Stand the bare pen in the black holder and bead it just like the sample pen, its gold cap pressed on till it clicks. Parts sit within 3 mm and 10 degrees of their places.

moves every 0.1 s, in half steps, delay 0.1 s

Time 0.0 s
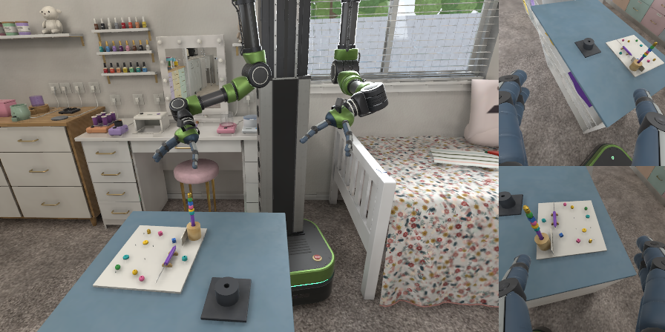C524 R434599493473558424404486523126t500425646i512574647m488574647e509535567 L560578468447556436421496561126t500575645i512426647m488426647e603536578

R501498502 L501498502
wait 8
R500498500t500501500i500499500m500499500 L503498503
R502492485506500498500t500509500i500491500m500491500 L513484502500494500500
R502484464516500497500t500512500i500488500m500488500 L526468503501488498500
R504474438526500496500t500511500i500489500m500489500 L543448504501480498500
R505466417534502496500t500510499i500490499m500490499 L553434503503474495500
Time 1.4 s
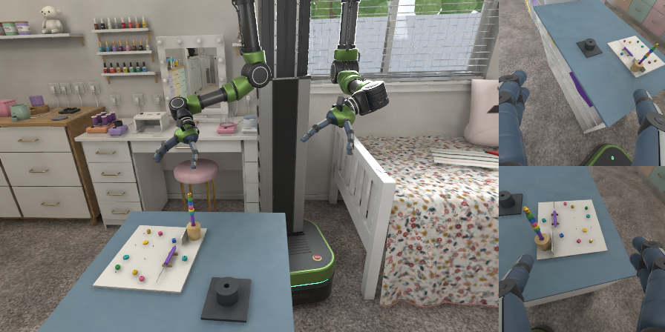C524 R434597490474562427404486523112t500435646i512564647m488564647e507535568 L562575468450557434419496558126t500575645i512426647m488426647e603536581

R508458402540502494500t500511500i500489500m500489500 L559426503503470495500
R508454393544504493500t500511500i500489500m500489500 L563422502503468495500
R508452387546502493500t500512500i500488500m500488500 L565422501503468497500
R509454384548504494500t500511498i500489497m500489497 L565420501503468497500
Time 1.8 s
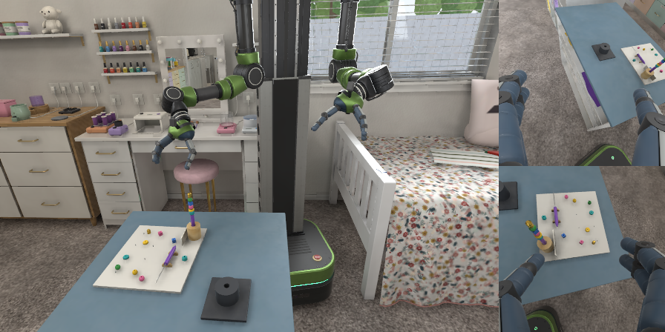C524 R435592475475578443403484520088t500447646i512552647m488552647e496536564 L572564468463559428410497544126t500575645i512426647m488426647e602536587

R509454384548504494500t500511494i500489493m500489493 L565420501503468497500
R509454384548504494500t500512488i500488487m500488487 L566420503503468497500
R509452384548504494500t500512485i500488486m500488486 L566422503503468497500
R509452384548504494500t500511489i500489490m500489490 L566422503505468496500
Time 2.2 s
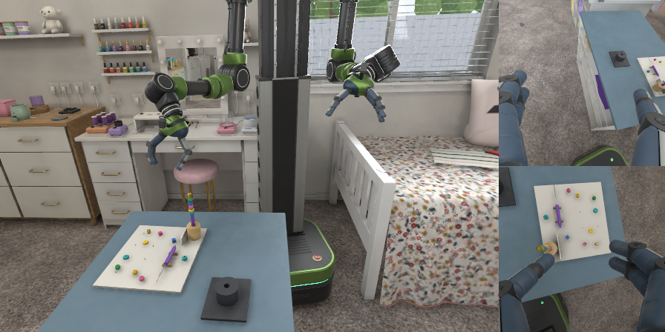C524 R436585456477592467403482518057t500462638i512536638m488536638e481534544 L583551468477561424404498527126t500575645i512426647m488426647e601535589

R509452384547504496500t500511494i500490495m500490495 L564422504505470496500
R508454387547504496500t500510498i500490499m500490499 L561426503503470497500
R508456393545504497500t500512500i500489500m500489500 L552438501503476497500
R509458403541504496500t500504498i500497499m500497499 L540452503501480498500
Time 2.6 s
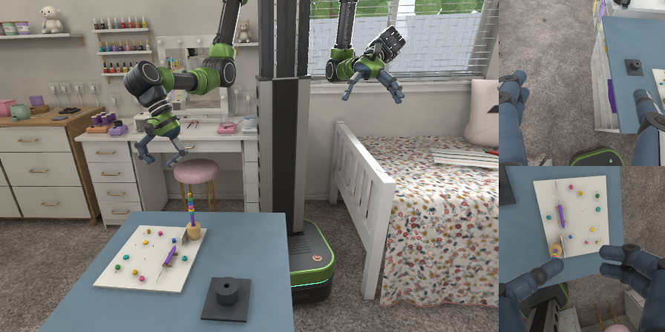C524 R437579438479598493403480515032t500474630i512524631m488524631e471522517 L593539467491563423401499511126t500575645i512426647m488426647e601535587

R509464424532502497500t500502500i500497500m500497500 L526470503
R509472445525502499500t500503499i500498499m500498499
R505482469t500508497i500494498m500494498 L506492505500498500500
Rt500501500i500499500m500499500
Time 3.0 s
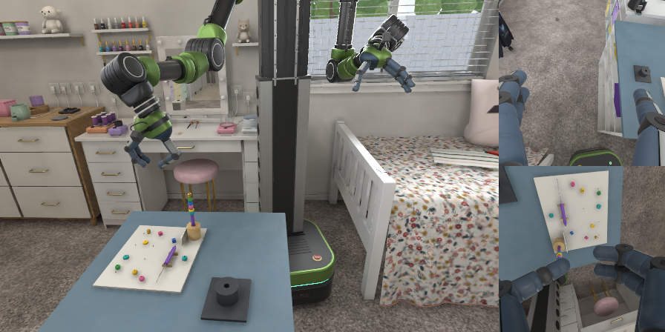C524 R438574426481597512403479512023t500480629i512520630m488520630e466507499 L597534467497564423400500504126t500575645i512426647m488426647e601536586

R501494498t500504498i500496499m500496499
Rt500498502i500501501m500501501
Ri500500501m500500501
L502500501
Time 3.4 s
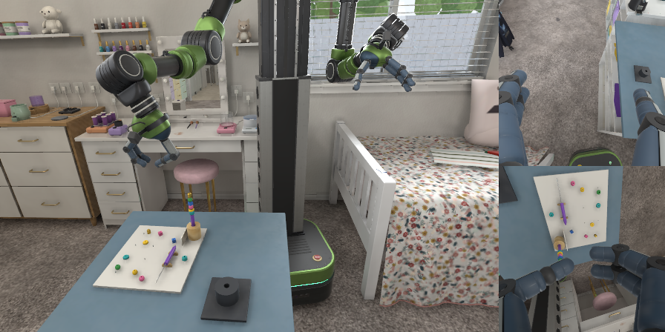C524 R438573424481597513403479512018t500482629i512517630m488517630e466506498 L597534468497564423400500504126t500575645i512426647m488426647e601536586

hold
hold
R504496505 L503498503
L504498505
R504496505
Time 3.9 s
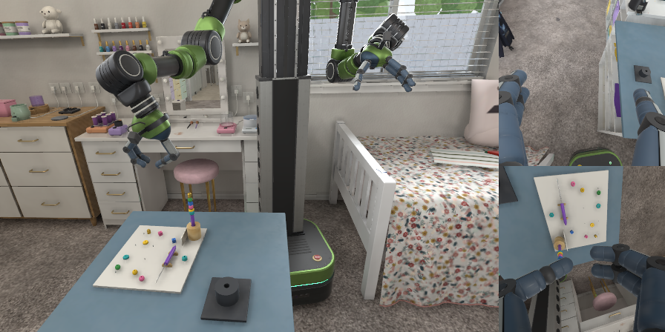C524 R438573424481597513403479512019t500481629i512517631m488517631e466506499 L597534467497564423400500504126t500575645i512426647m488426647e601536586

hold
hold
hold
L502502501
R501504504e499504496 L502508501e501508498
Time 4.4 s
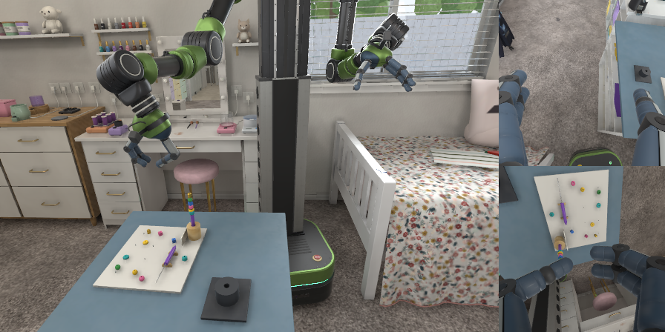C524 R438573425481597513403479512019t500481629i512517631m488517631e466506499 L597534468497564423400500504126t500575645i512426647m488426647e601536586

R501514504e499514496 L503516503e501518498
R501526504e499528496 L501528504e501530498
R503538503e499538496 L501538504e501542496
R502548501e499546496 L501550502e501550498
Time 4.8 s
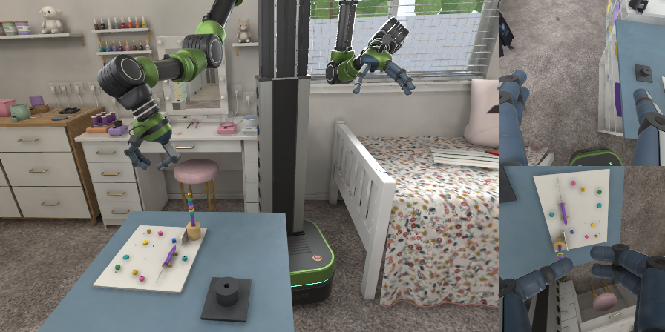C524 R438577425481597513403479512019t500481629i512517631m488517631e466510499 L598538468497564423400500504126t500575645i512426647m488426647e601539586

R502558501e499550496 L502558501e500554500
R501564502e499550496 L502566501e499556502
R501560504e499552496 L503562503e501556502
R501556504e499552496 L501558504e500556500
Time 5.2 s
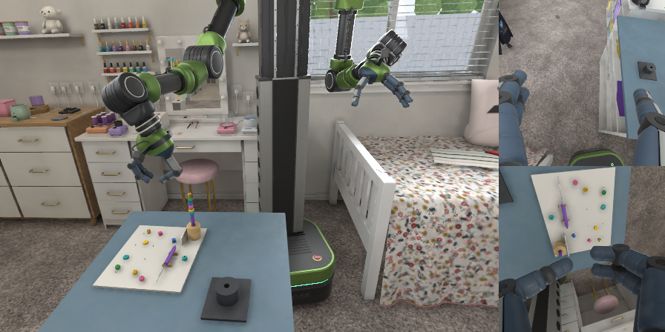C524 R438587425481597513403479512019t500481629i512517631m488517631e466519498 L598548468497564423400500504126t500575645i512426647m488426647e601548587

R501552504e499552498 L501554504e501556498
R503554503e499552496 L501554502e501556498
R502554501e499552496 L501556502e501556498
R502552501e499552496 L502554501e501556498
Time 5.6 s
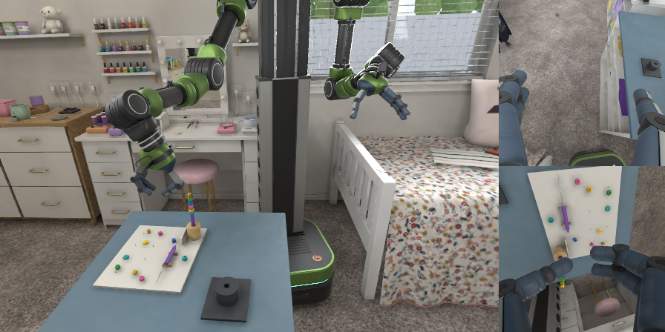C524 R438596425481597513403479512019t500481629i512517631m488517631e466528499 L597557468497564423400500504126t500575645i512426647m488426647e601557587

R501550502e499552498 L503552503e501556496
R501552504e499552498 L503554503e501556498
R501552504e499552498 L501554504e501556498
R501554504e499552496 L501556502e499556498
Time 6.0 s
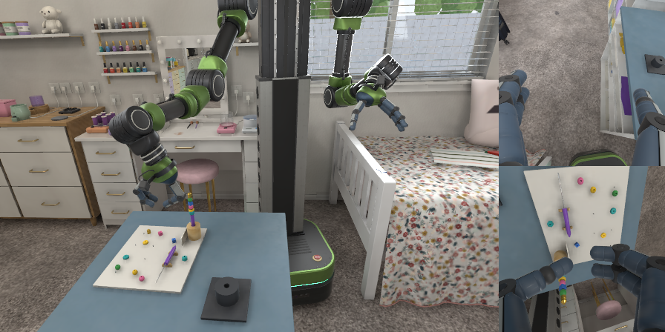C524 R438605425481597513403479512019t500481629i512517631m488517631e466536499 L598566468497564423400500504126t500575645i512426647m488426647e601566587

R502552501e499552496 L501554502e501556498
R502552501e499552496 L501552502e501556496
R502552501e499552498 L501554502e501556498
R501550504e499552498 L503552503e501556498
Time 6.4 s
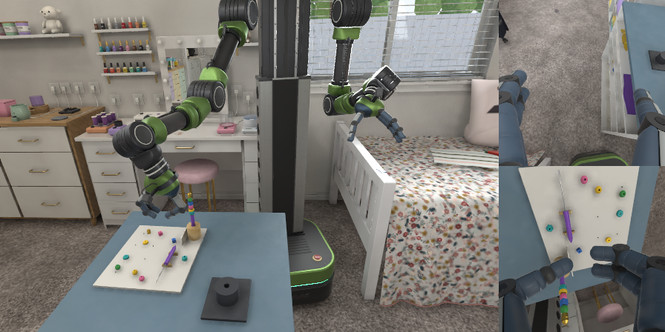C524 R438614425481597513403479512019t500481629i512517631m488517631e466545498 L597575468497564423400500504126t500575645i512426647m488426647e601575587

R501552504e499552498 L503554503e499554498
R501550504e499552498 L503552503e501554498
R501550502e499550496 L501552502e501554498
R501550502e499550496 L501552502e501554496
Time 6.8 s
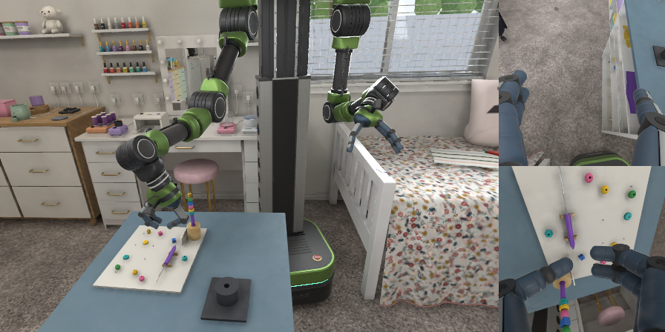C524 R438623425481597513403479512019t500481629i512517631m488517631e466554499 L598584468497564423400500504126t500575645i512426647m488426647e601583587

R502552501e499550496 L501552502e501554498
R502552501e499552498 L501552502e501554498
R502550501e499552498 L501552502e501556498
R501552502e499554498 L503554503e501556498
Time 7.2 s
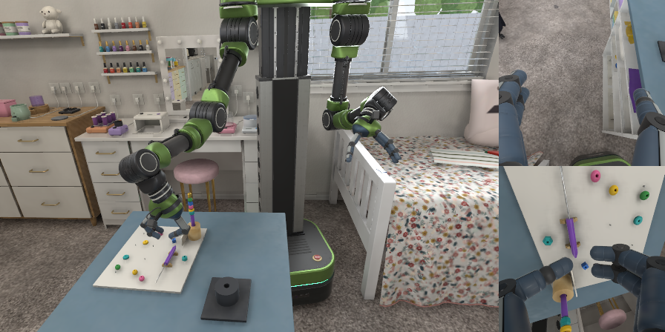C524 R438631425481597513403479512019t500481629i512517631m488517631e466563498 L597592468497564423400500504126t500575645i512426647m488426647e601592587

R501552504e499554498 L503554503e501556498
R501548504e499554498 L502550501e501556496
R501540502e500554500 L501542502e502556493
R501530502e499544498 L501532502e502546491
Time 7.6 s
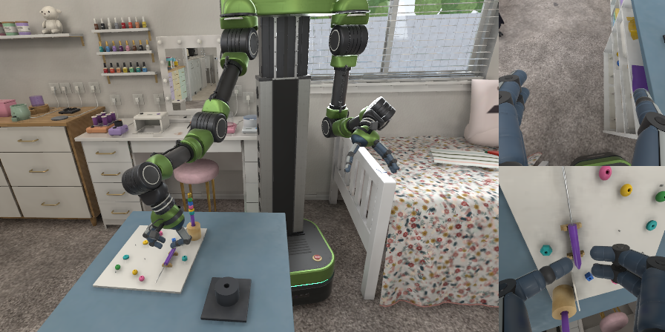C524 R438640425481597513403479512019t500481629i512517631m488517631e466572499 L598601468497564423400500504126t500575645i512426647m488426647e601601587

R502518501e499528498 L501520502e502530493
hold
hold
hold
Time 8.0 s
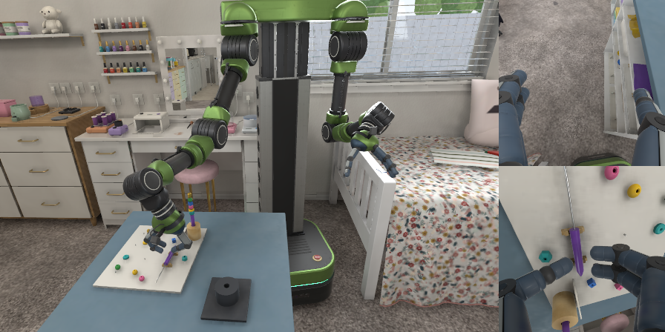C524 R438642425481597513403479512019t500481629i512517631m488517631e466575499 L598603468497564423400500504126t500575645i512426647m488426647e601605586

R501512504
R501522504
R501528502
R501528502500498500500
R501524502
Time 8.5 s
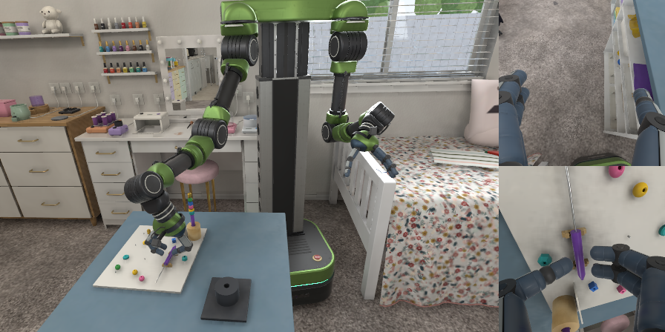C524 R438646425481597513403479512019t500481629i512517631m488517631e466575498 L598603468497564423400500504126t500575645i512426647m488426647e601605586

R501520504t500504500i500496500m500496500
R502512501t500505500i500495500m500495500
R502506501i500495500m500495500
Rt500505500i500495500m500495500
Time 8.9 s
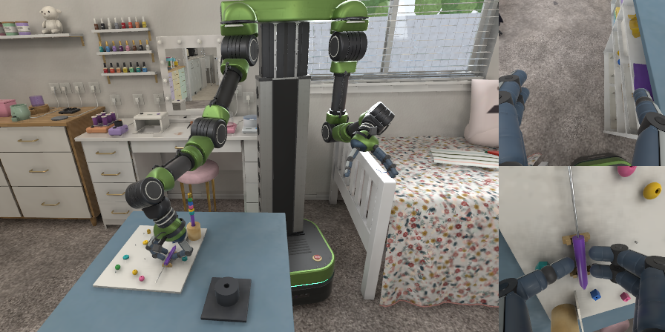C524 R438649425481597513403479512012t500485629i512514631m488514631e466574498 L598603468497564423400500504126t500575645i512426647m488426647e601605586

Rt500505500i500495500m500495500
Rt500499500i500500499m500498500
Rt500502498i500498498m500498498
Rt500504496i500496497m500497497
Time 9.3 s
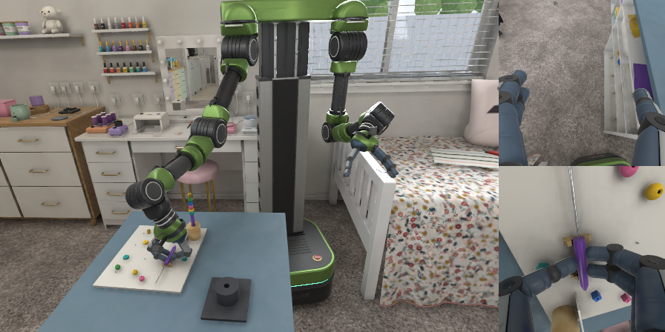C524 R438649425481597513403479512008t500486630i512512631m488512631e466574497 L598603468497564423400500504126t500575645i512426647m488426647e601605586

R501498502t500507495i500495497m500496497
R501488502i500495498
R501474504t500506497
R501462504t500505498
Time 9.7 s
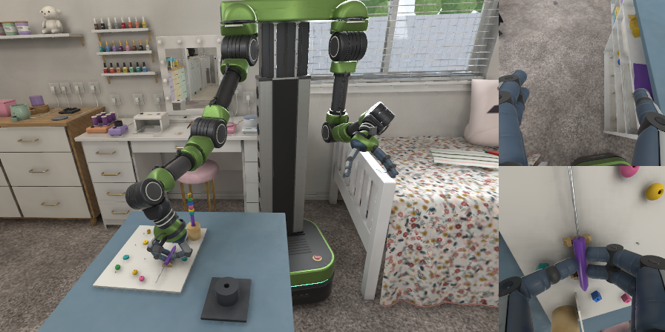C524 R438649425481597513403479512006t500488628i512512630m488511630e466574498 L598603468497564423400500504126t500575645i512426647m488426647e601605586

R502450501498500501500
R513438494489500499500
R525426486477498499500
R544414472458494500500
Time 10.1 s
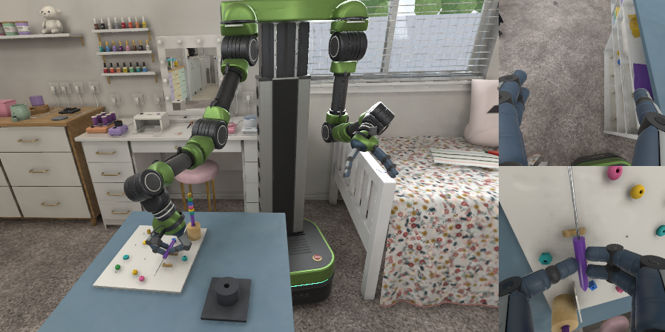C524 R439641424481598510403480512006t500488628i512512630m488511630e467578501 L597603468497564423400500504126t500575645i512426647m488426647e601605586

R560406463444492500500
R570400456434492501500
R577400452427492501500
R583408448421492501500
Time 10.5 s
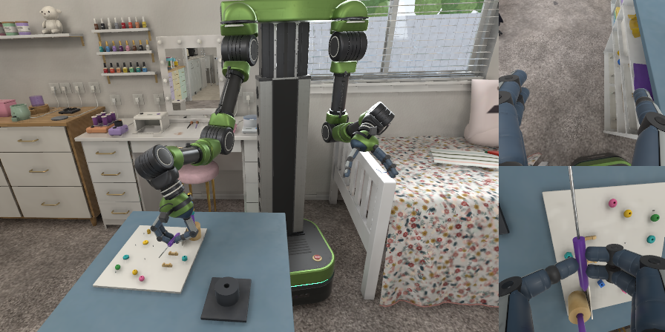C524 R448626417481596479402483514006t500488628i512512630m488511630e474588511 L598603468497564423400500504126t500575645i512426647m488426647e601605586

R589422442415492500500
R592444439409494502500
R595468434404496501500
R597498433403496504500
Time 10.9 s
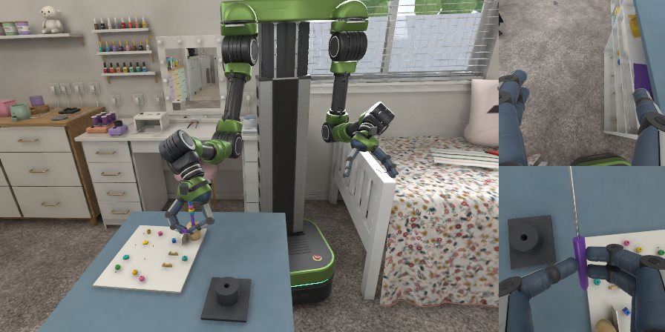C524 R462614406481576438402489516006t500488628i512512630m488511630e482596524 L598603468497564423400500504126t500575645i512426647m488426647e601605586

R595522434405498503500
R587540441411500504500
R572546449422504504500
R553550461439506504500
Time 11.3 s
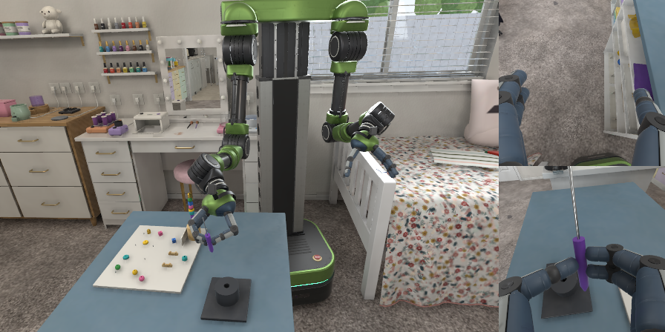C524 R478616394483536408402497517006t500488628i512512630m488511630e488600533 L598603468497564423400500504126t500575645i512426647m488426647e601605586

R536550475456506505500
R519550486472506504500
R509546495
R504532499
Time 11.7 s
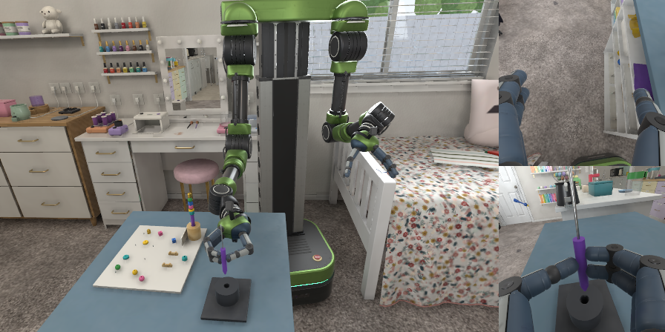C524 R484623389479512403402500521006t500488628i512512630m488511630e489600531 L598603468497564423400500504126t500575645i512426647m488426647e601605586

hold
hold
hold
hold
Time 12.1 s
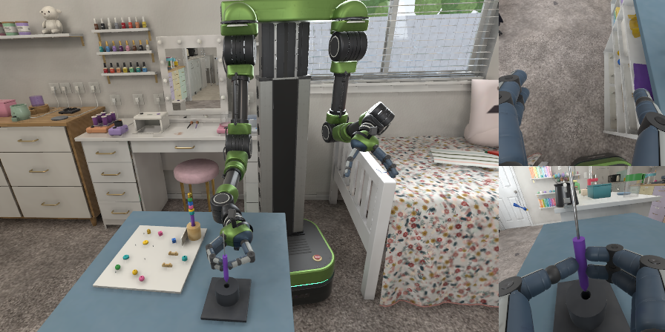C524 R484626389479511403402499522006t500488628i512512630m488511630e489600530 L598603468497564423400500504126t500575645i512426647m488426647e601605586

R499506502
R499514502498500499500
R499522502
R499524502
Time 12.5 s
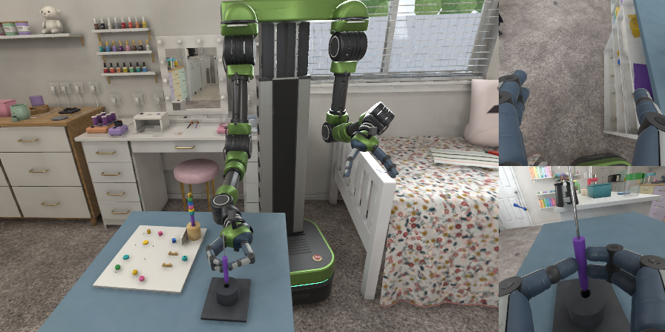C524 R484628389479510403402500521006t500488628i512512630m488511630e489599529 L598603468497564423400500504126t500575645i512426647m488426647e601605586

R501524502
R501524502
R501526502
R501528502
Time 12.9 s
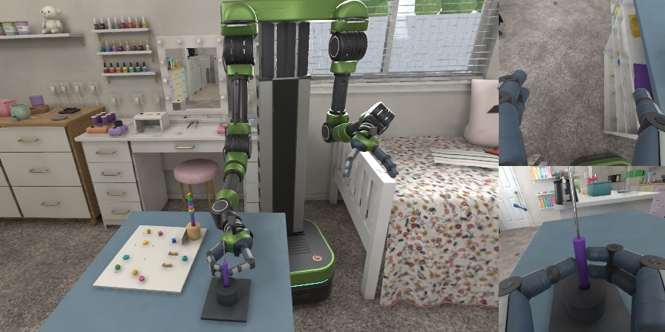C524 R484632389479510403402500521006t500488628i512512630m488511630e489599528 L598603468497564423400500504126t500575645i512426647m488426647e601605586

R501526502t500505498i500494497m500496498
R501522502t500503499i500496498
Rt500501499i500499499m500499499
Rt500499500i500501500m500501500
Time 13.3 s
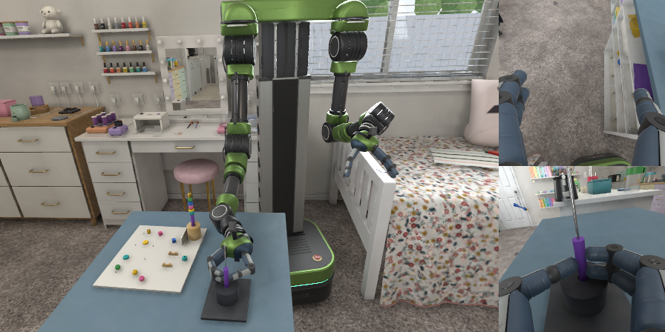C524 R484637389479510403402500522007t500487629i512511630m488511630e489598526 L598603468497564423400500504126t500575645i512426647m488426647e601605586

Rt500498499i500503500m500502500
Rt500497500i500504500m500504500
Rt500496500i500504500m500505500
Rt500494500i500506500m500506500
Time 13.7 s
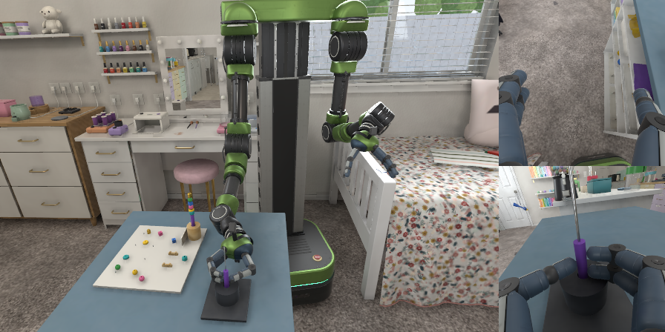C524 R484637389479510403402500522013t500484628i512515630m488515630e489598526 L598603468497564423400500504126t500575645i512426647m488426647e601605586

Rt500495500m500505500
Rt500496501
hold
Rm500501501
hold
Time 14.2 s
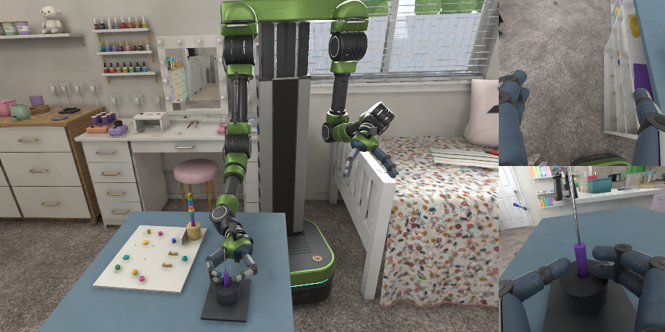C524 R484637389479510403402500522024t500479629i512520630m488520631e489598526 L598603468497564423400500504126t500575645i512426647m488426647e601605586

hold
R504492522
R507484544t500501500m500499500
R506480563502500501500
R500480569505504503500
R477488563514512506500
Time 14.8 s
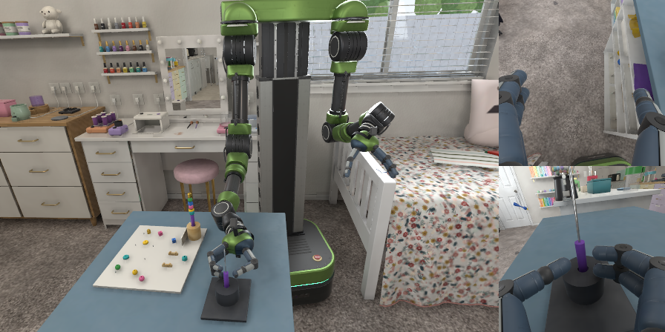C524 R485635395479511403402500522023t500480629i512520630m488519631e490602536 L598603468497564423400500504126t500575645i512426647m488426647e601605586

R453500558525520507500
R425510558536530508500
R408516561544536508500
R394518565550544508500 L501498502
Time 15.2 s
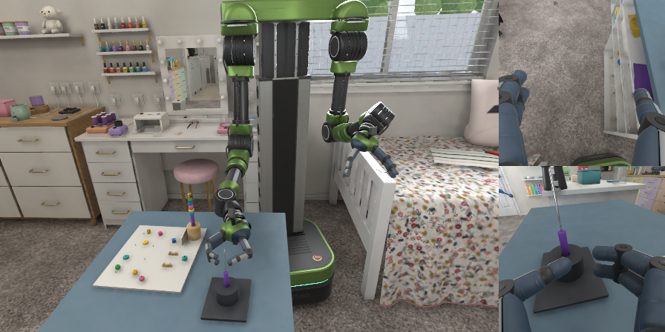C524 R477636405468524408405492531022t500480629i512520630m488519631e491604546 L598603468497564423400500504126t500575645i512426647m488426647e601605586

R387518567554548505500
R387518567553552503500
R394518563549550502500
R412514554540544501500
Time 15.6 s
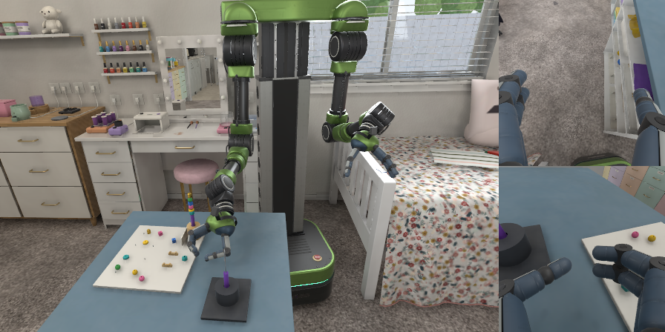C524 R459640416447546429415478549022t500480629i512520630m488519631e491604548 L598603468497564423400500504126t500575645i512426647m488426647e601605586

R433510541531534499500
R457506525520522498500
hold
hold
